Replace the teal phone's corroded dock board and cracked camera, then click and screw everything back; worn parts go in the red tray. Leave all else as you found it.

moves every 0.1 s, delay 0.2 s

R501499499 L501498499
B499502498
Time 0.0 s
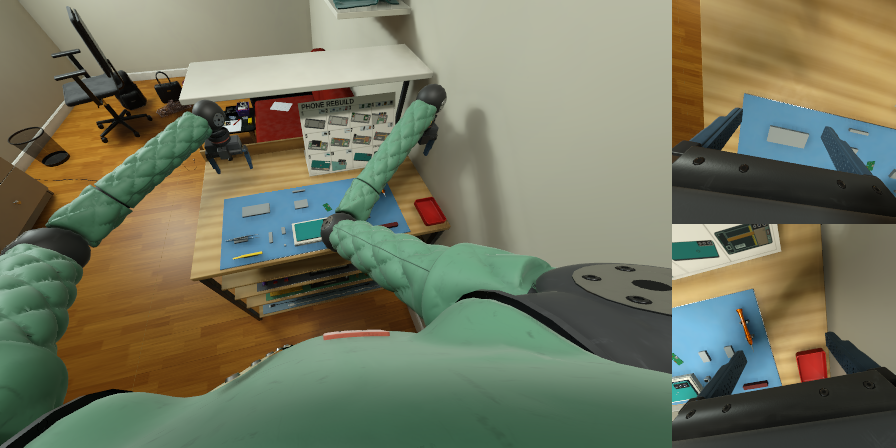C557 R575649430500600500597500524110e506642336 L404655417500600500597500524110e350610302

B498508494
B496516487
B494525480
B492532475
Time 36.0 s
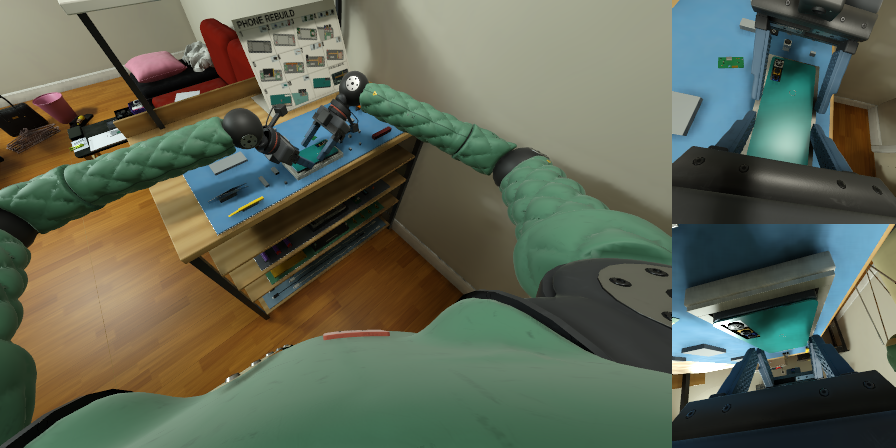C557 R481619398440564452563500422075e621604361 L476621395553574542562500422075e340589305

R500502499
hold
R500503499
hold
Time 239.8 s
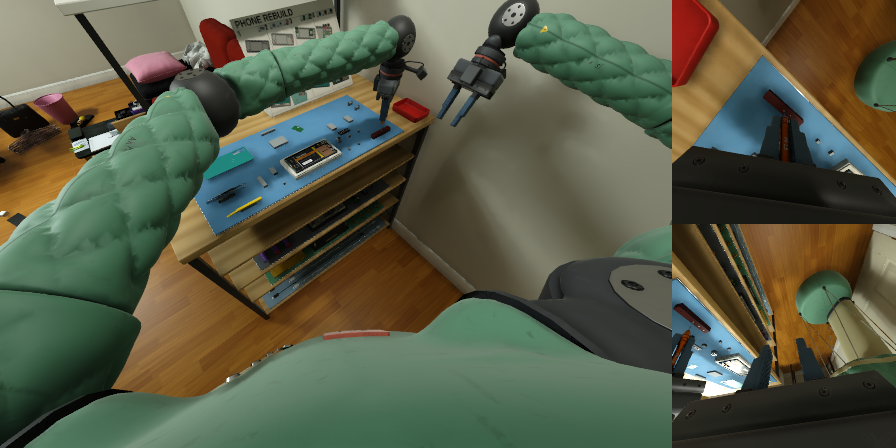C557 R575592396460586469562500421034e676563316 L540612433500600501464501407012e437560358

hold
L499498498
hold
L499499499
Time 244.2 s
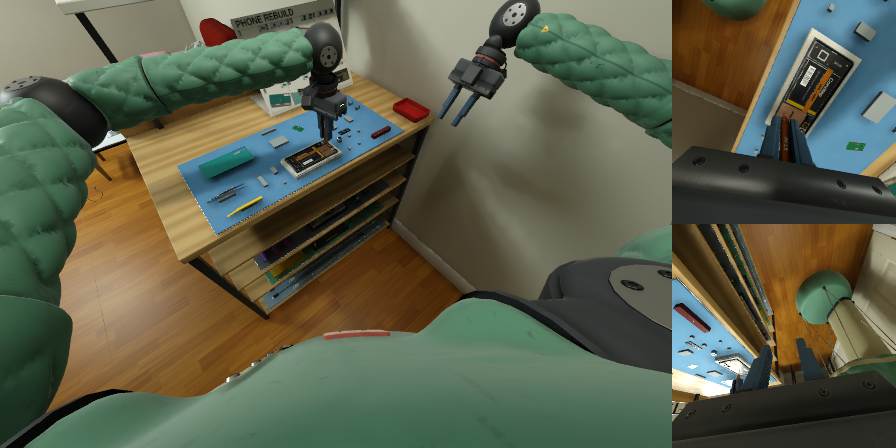C557 R576592396460586469562500421034e677563316 L493607399500600500422500562012e380557344

hold
hold
hold
hold
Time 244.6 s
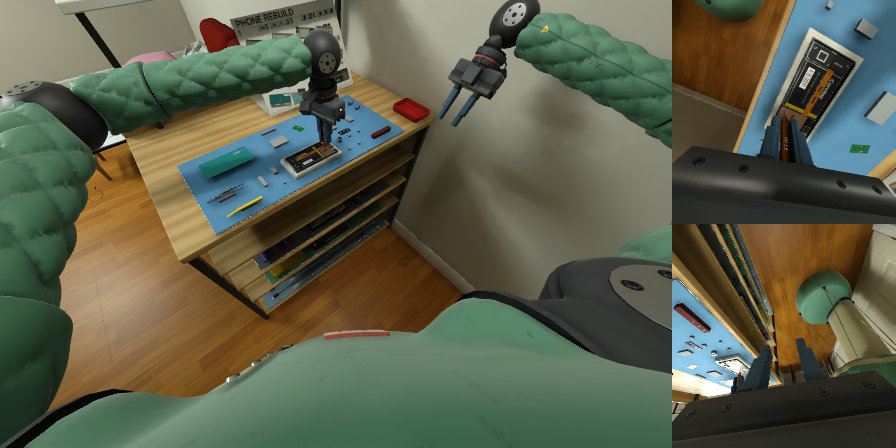C557 R576592396460586469562500421034e677563316 L492609399500600500423500564012e379558343

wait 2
L499500499
L499501499500503500500
L499501499500513500500
L499499499500522500500e504499502
L500498499500523500500
L500498499500518499500
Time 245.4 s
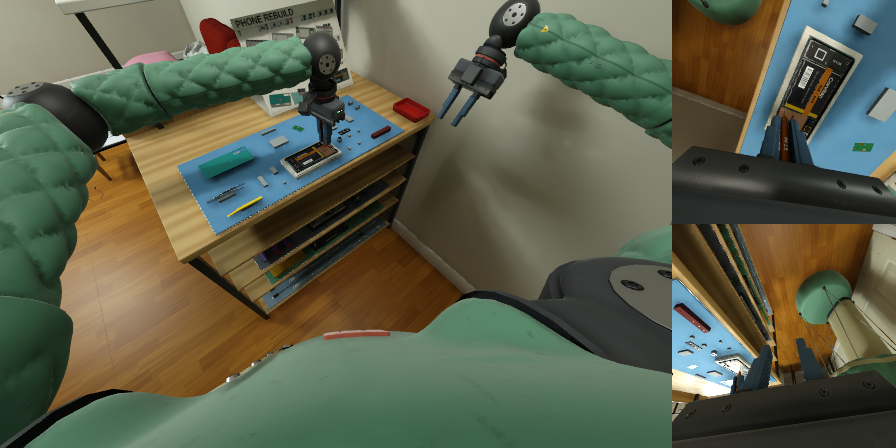C557 R576592396460586469562500421034e677563316 L492610399500600500428500570012e379559343

L500499498500510499500
hold
L499498499
hold
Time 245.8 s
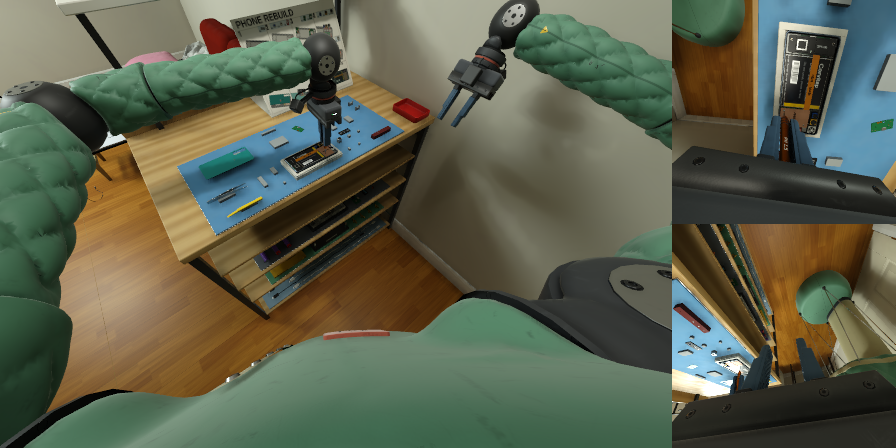C557 R576592396460586469562500421034e677563316 L492610399500600500449501586012e378558343

hold
L500500499501499500500
L500502499501494500500
L499501499500476500500
L499500499499456500500e505506502
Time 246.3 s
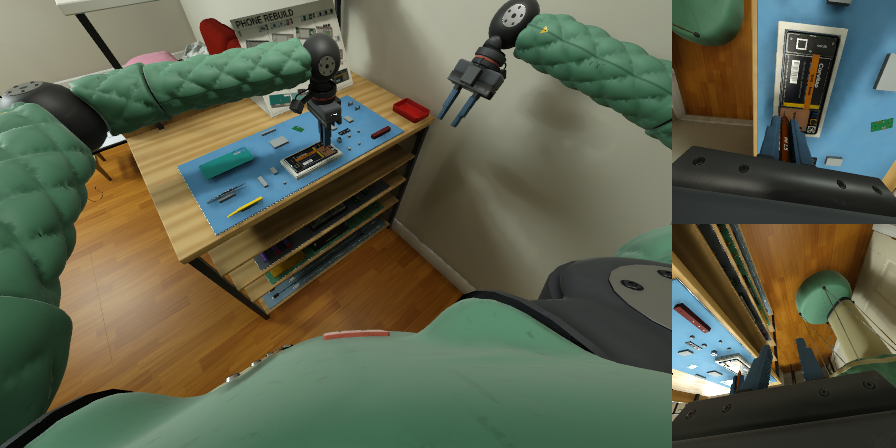C557 R576592396460586469562500421034e677563316 L492611399500600500448500585012e378558343

L499500499499447500500
L499500498500445501500
L499500498500444501500e504504502
L499500499500445500500
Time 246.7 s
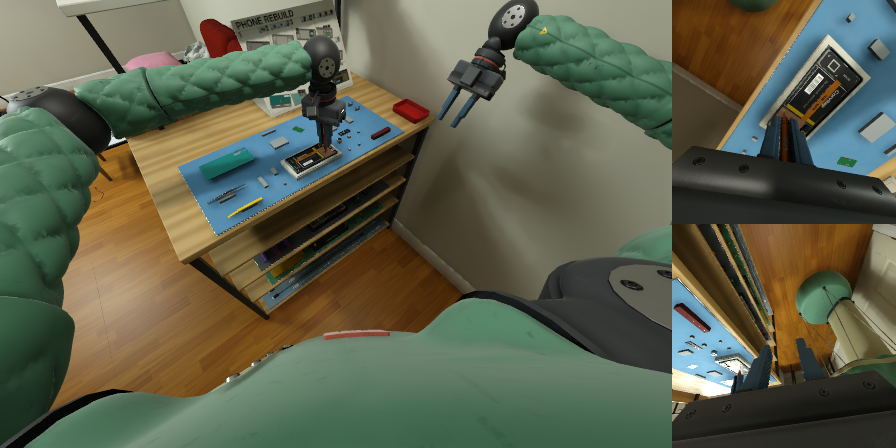C557 R576593396460586469562500421034e677563316 L492611399500600500407500537012e379560343

L499500499500445500500
L499500498500445500500
L499500498500444500500e505505502
L499500499499445500500
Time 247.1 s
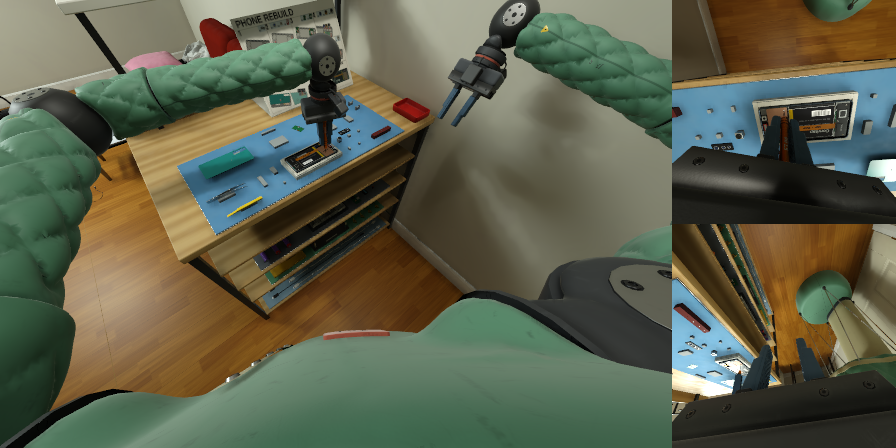C557 R576592396460586469562500421034e677563316 L492611399500600500410500456012e379561343

L499500499499445500500
L499500498500445500500
L499500498500444500500e506508502
L499500498500444500500
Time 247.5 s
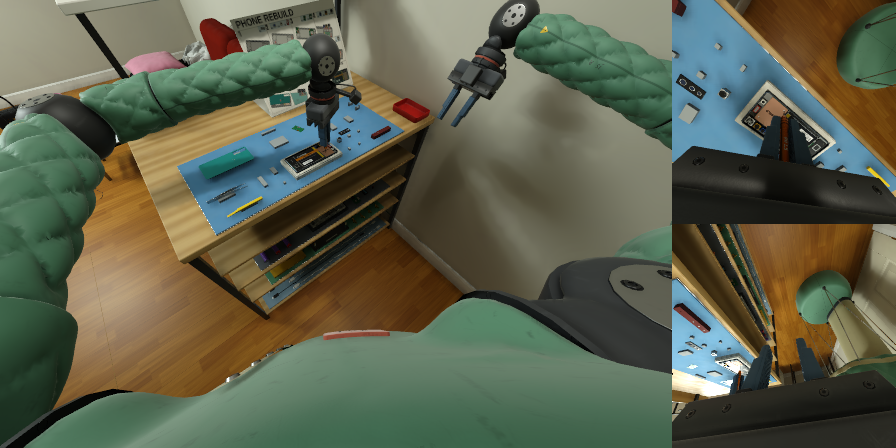C557 R576592396460586469562500421034e677563316 L492611399500600499471499404012e379563343

L499500499499446500500
L500500499499444500500e505506502
L500500498500445500500
L500500498500444501500
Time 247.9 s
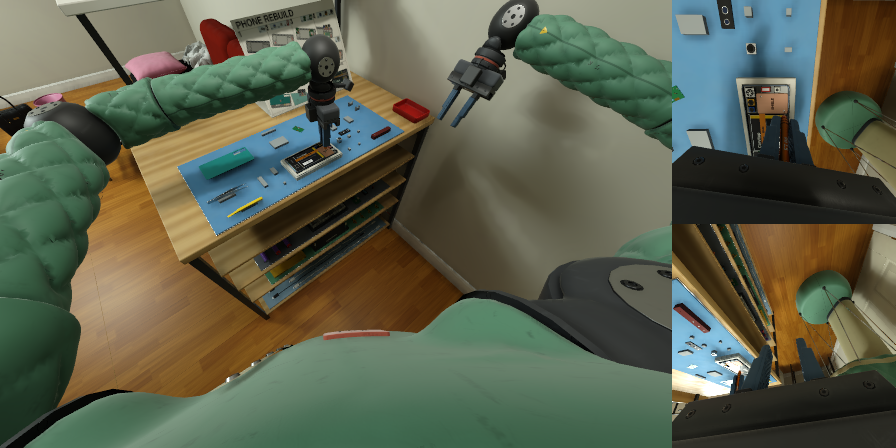C557 R576592396460586469562500421034e677563316 L492611399501600499552499414012e379566343

L500500498500444500500
L500500499500444500500
L499500499500446500500e505509501
L499500499500445500500
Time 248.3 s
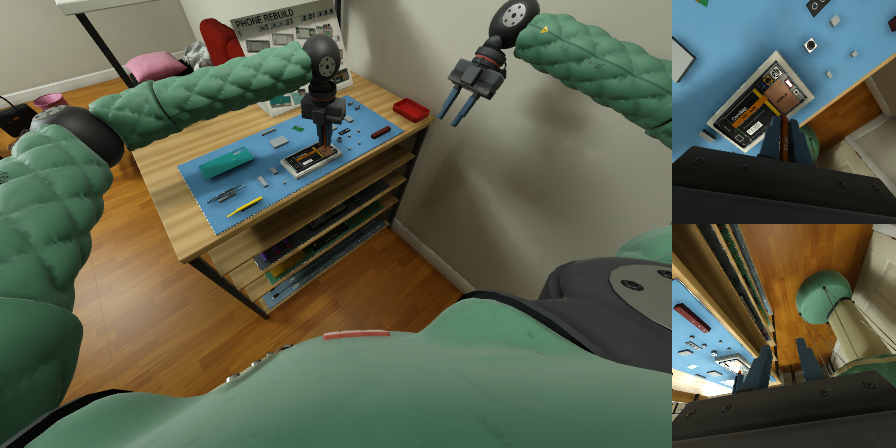C557 R576592396460586469562500421034e677563316 L492611399500600500598500481012e379568343

L500500499500445500500e505509501
L500500499500446500500
L500500499500445500500
L500500499500445500500e506511501
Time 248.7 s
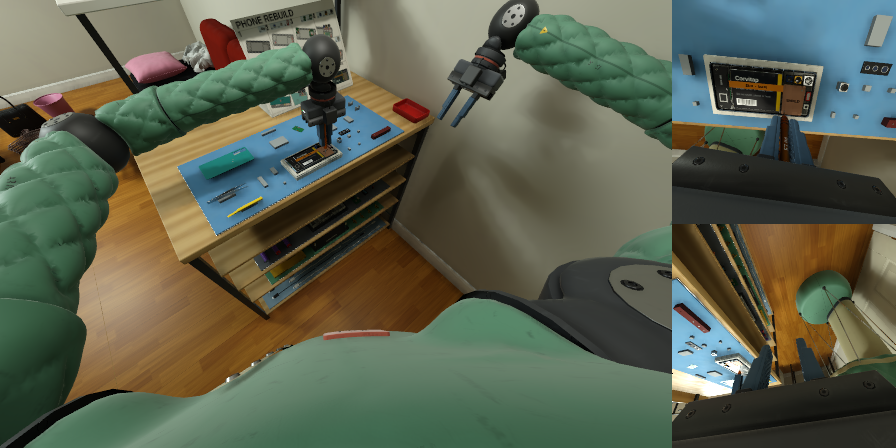C557 R576592396460586469562500421034e677563316 L492611399500600500580500560012e380571342

L500500499500444500500
L500500499501447500500
L499500499501461500500e505507501
L499500499500477499500
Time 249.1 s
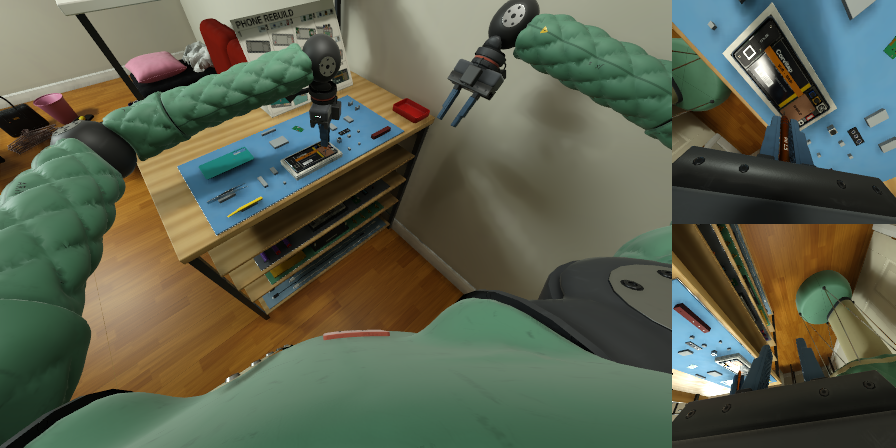C557 R576592396460586469562500421034e677563316 L492611399500600500511500599012e381575342

L499500499500490500500
hold
hold
L500498499500504500500
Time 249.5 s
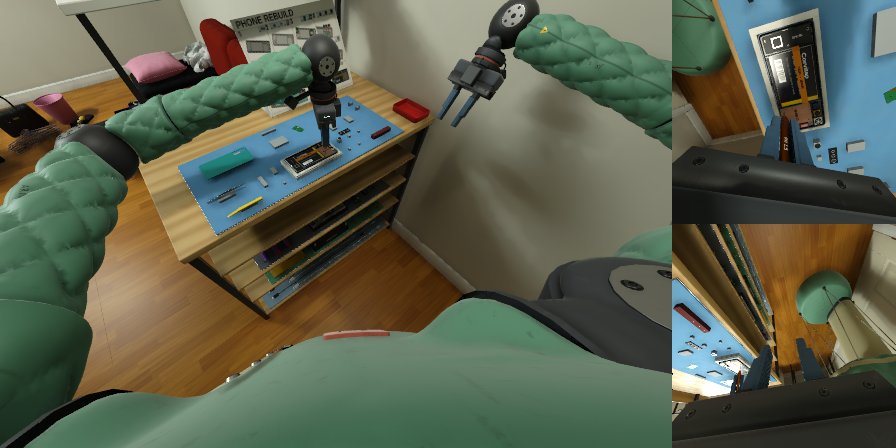C557 R576592396460586469562500421034e677563316 L492611399500600500480500598012e381577342

L500496499500511500500
L499496499501529500500
L499497498501546499500
L499498498500553499500e501492502
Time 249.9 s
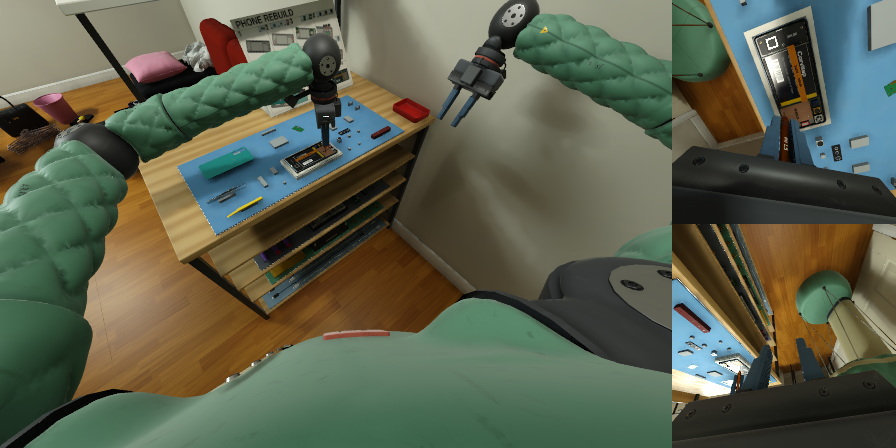C557 R576592396460586469562500421034e677563316 L493610399500600500493500600012e381576342

L500498498500555500500
L500498499500556500500
L499499499500555500500
L499498499500555500500e502494502
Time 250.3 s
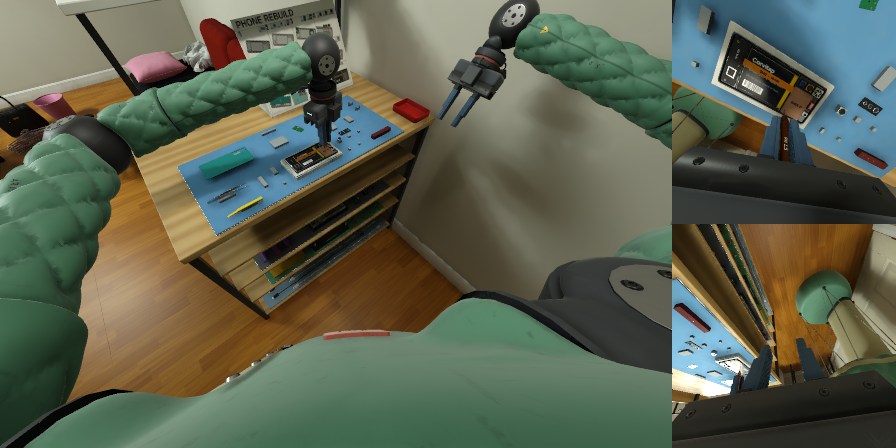C557 R576592396460586469562500421034e677563316 L493610399501600500566500575012e380572342

L499498498500555500500
L499498498500556500500e504493503
L499499499500555499500
L499498499500555499500
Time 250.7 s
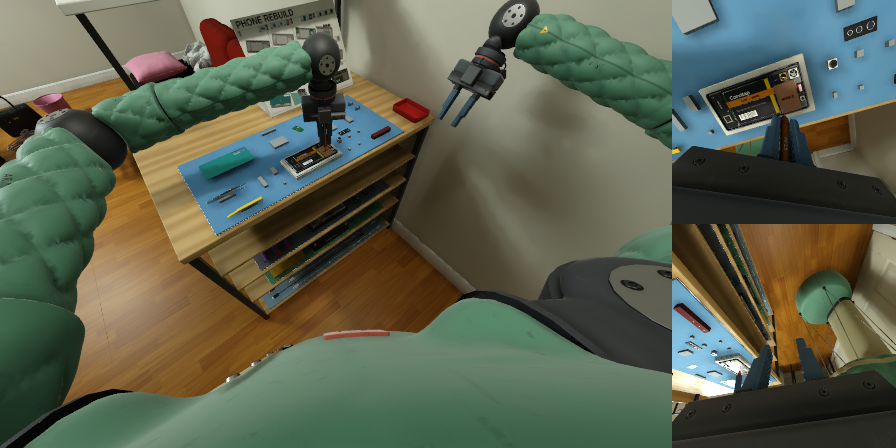C557 R576592396460586469562500421034e677563316 L492610398500600499600500502012e380569342

L499498499501555500500e504493503
L499498499501554500500
L499498499500554500500
L499499499500555500500
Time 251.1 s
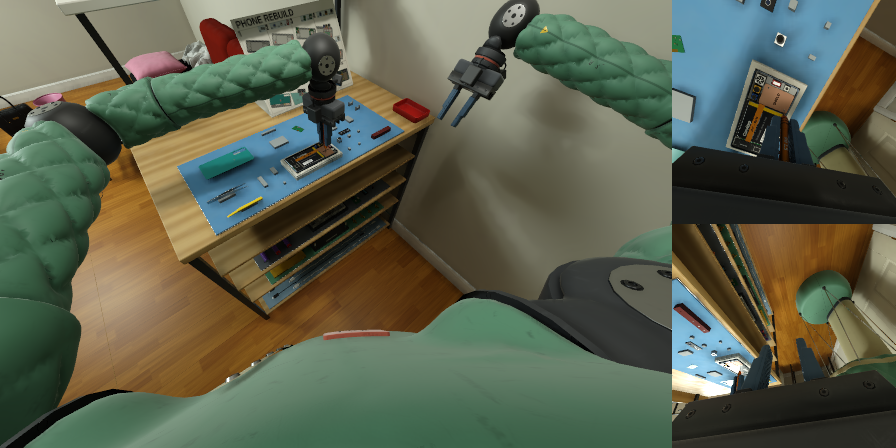C557 R576592396460586469562500421034e677563316 L492610399500600500569500428012e379566343

L499498499500555500500e503495502
L499498499500556500500
L500498499501554499500
L500499499501556499500
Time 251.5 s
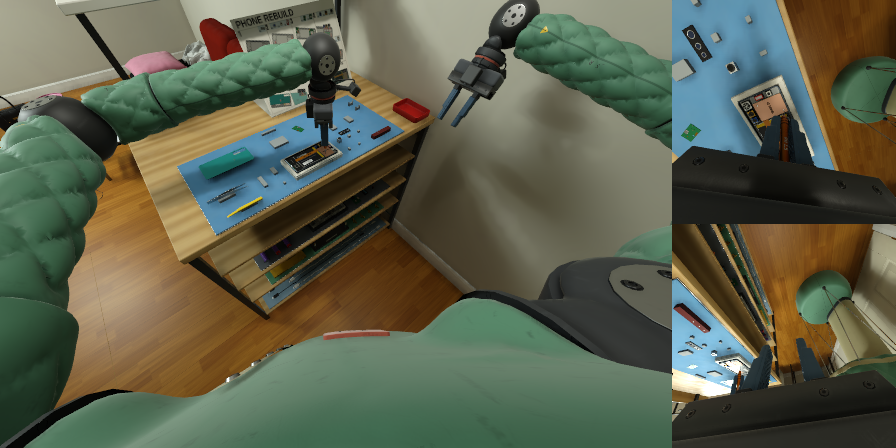C557 R576592396460586469562500421034e677563316 L492610399500600499494499400012e379564343

L499499499500556500500e505495503
L499498499500556500500
L500498499501554500500
L500498499501556500500
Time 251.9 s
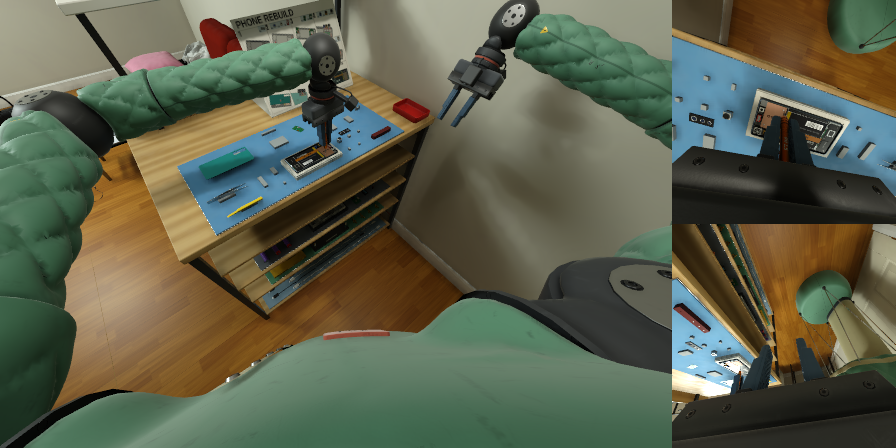C557 R576592396460586469562500421034e677563316 L492610399500600499423499437012e379562343

L500498499500556500500e504499502
L499498499500555500500
L499498499500554499500e504499502
L500499499500554499500
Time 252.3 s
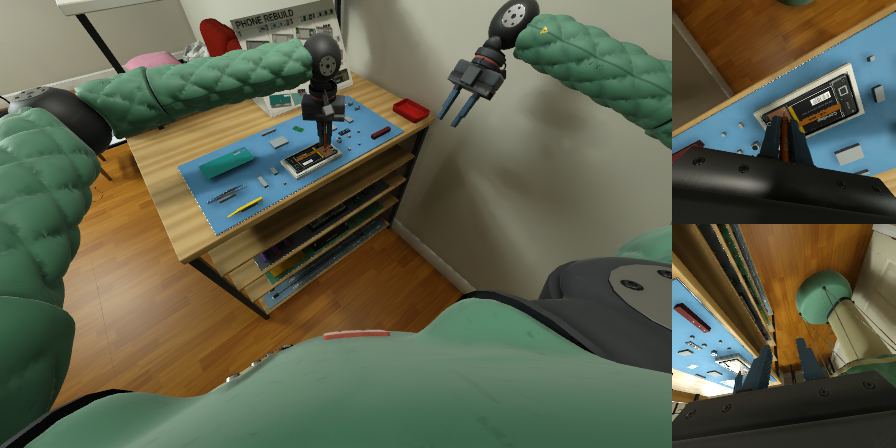C557 R576592396460586469562500421034e677563316 L492610399500600500401500516012e379561343

L500499499500551500500
L499499498500535500500e504500502
L499498498500518500500
L499498499500507500500
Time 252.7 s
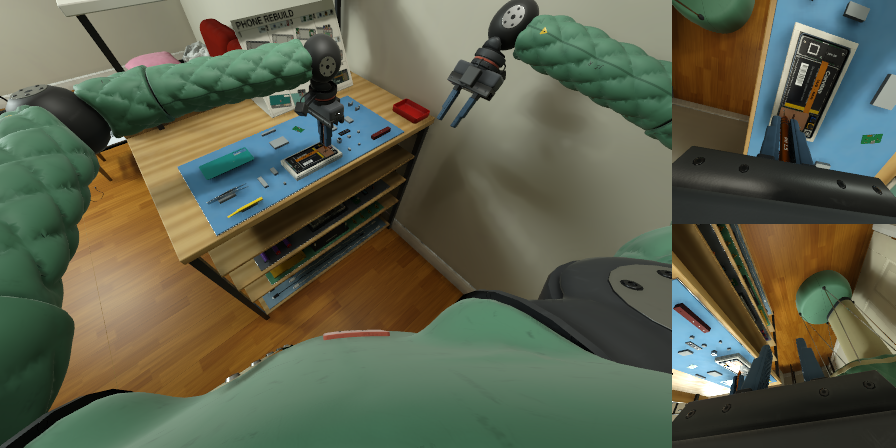C557 R576593396460586469562500421034e677563316 L493611399500600500440500580012e379560343

hold
hold
hold
L500500498501499500500
L500502498501494500500
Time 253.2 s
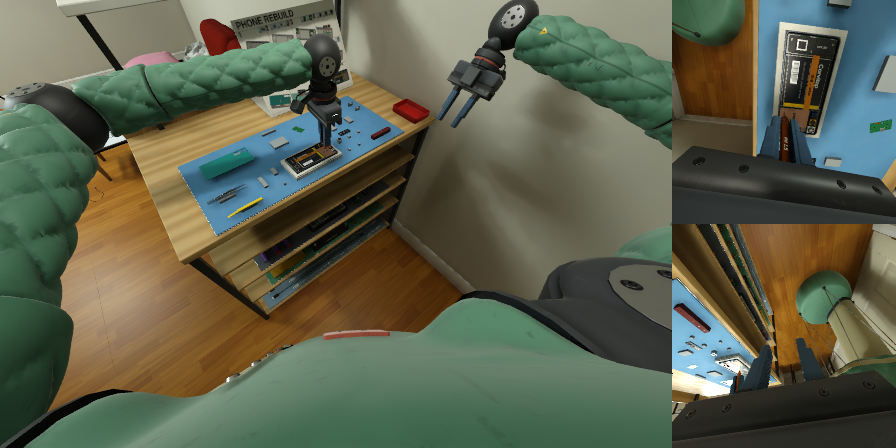C557 R576593396460586469562500421034e677563316 L492611399500600500448500585012e379559343

L499501499500476500500
L499500499500456500500e504504502
L499500499500446500500
L499500499500444500500
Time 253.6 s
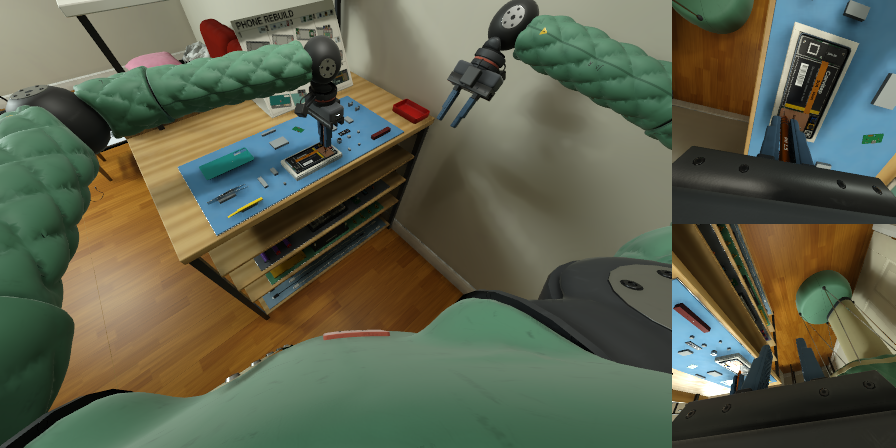C557 R576593396460586469562500421034e677563316 L492611399500600500429500570012e379560343

L499500499500444500500
L499500499500445500500e505506502
L499500499500445500500
L499500499500445500500
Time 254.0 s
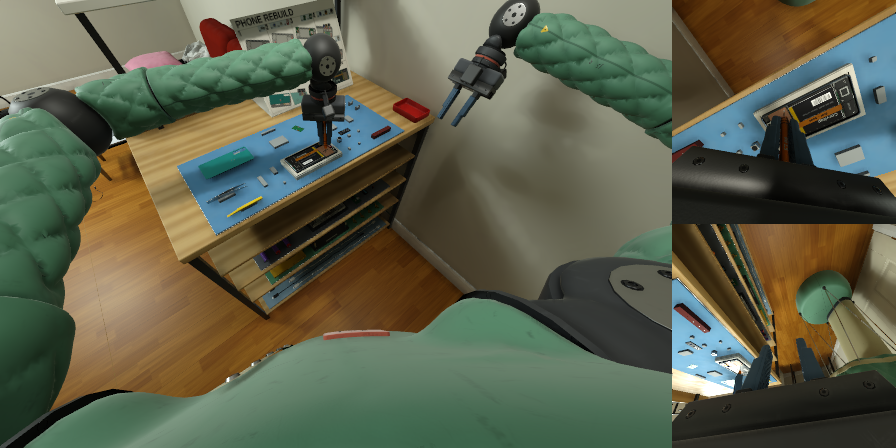C557 R576592396460586469562500421034e677563316 L492610399500600500400500494012e379561343

L499500498500445501500e505506502
L499500498500444501500
L499500498500444500500
L499500498500445500500e504509501
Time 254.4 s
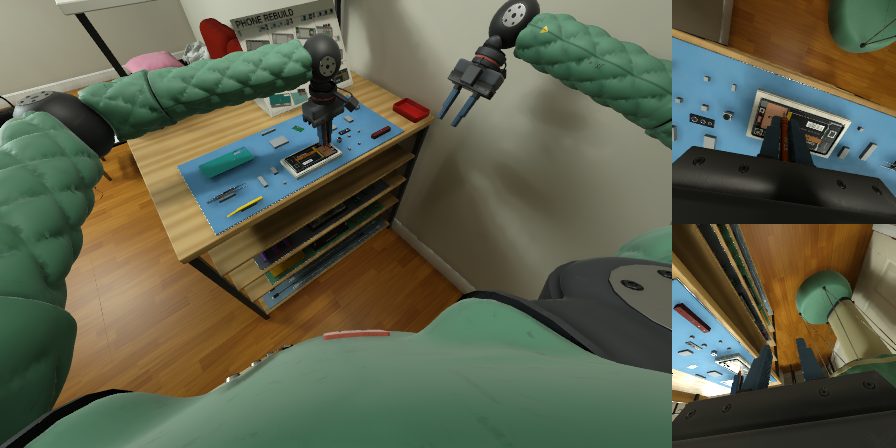C557 R576592396460586469562500421034e677563316 L492611399499600500436500423012e379562343

L499500498499445500500
L499500498499444500500
L499500499500445500500e506509502
L499500499500446500500
